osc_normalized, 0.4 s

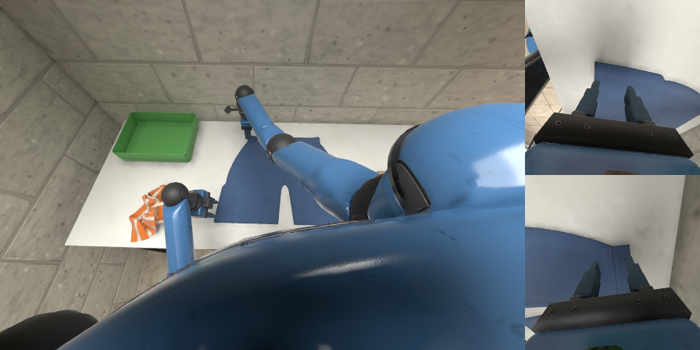R 684 -189 85, 0 0 -100, 91 -41 0, 46. L 365 82 87, -2 -28 -96, 91 -41 10, 46. Base. Head -22 63. Camera 89 -24 815, 42 -17 -89, -38 -93 0

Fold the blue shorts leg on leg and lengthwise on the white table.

[0.002, -0.001, -0.203, 0.000, 0.000, 0.000, 0.02, -0.002, 0.001, -0.205, 0.000, 0.000, 0.000, 0.02, 0.000, 0.000, 0.000, 0.000, 0.000]
